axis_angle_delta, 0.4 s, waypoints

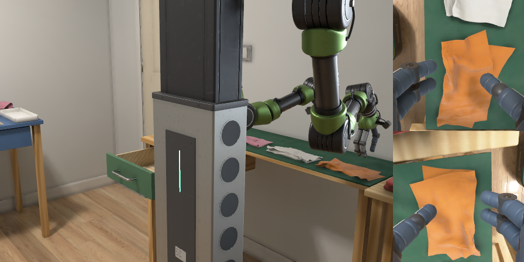R 634 -81 891, 8 0 -100, -100 4 -8, 50, tips 0 -34 146, 12 33 147, -12 33 147. L 635 100 891, 8 0 -100, 100 2 8, 50, tips 0 34 146, 12 -33 147, -12 -33 147. Base. Camera -820 -828 1337, 63 74 -24, 76 -64 0

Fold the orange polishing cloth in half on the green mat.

right position: 2.3 -0.1 1.1; rotation: 0.02 1.00 0.01 4.7; gripper: 5.0; thumb: 0.0 0.0 0.0; index: 0.0 0.0 0.0; middle: 0.0 0.0 0.0
left position: 2.3 0.2 1.1; rotation: -0.04 1.00 -0.01 4.4; gripper: 5.0; thumb: 0.0 0.0 0.0; index: 0.0 0.0 0.0; middle: 0.0 0.0 0.0
base: 0.0 0.0 0.0
